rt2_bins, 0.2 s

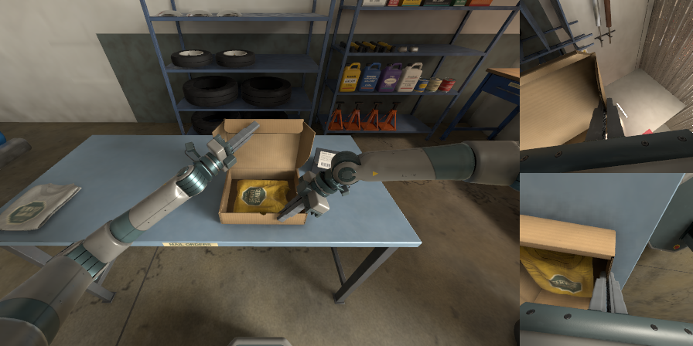R 507 -72 48, 0 57 -82, -100 -1 0, 4. L 696 17 272, 65 -69 30, -42 0 91, 4. Base. Head 0 42. Camera 139 0 576, 74 0 -67, 0 -100 0

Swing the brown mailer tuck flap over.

0 128 128 128 128 128 128 241 130 128 126 129 111 128 242 128 128 128 128 128
